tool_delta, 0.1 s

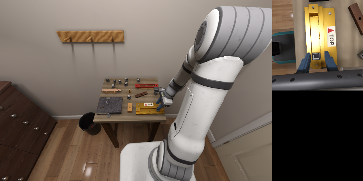R 155 612 406, -31 95 1, -4 -2 100, 35. Camera 678, 0 75 67, 100 0 0

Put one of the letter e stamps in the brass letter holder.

R532534494491498476500
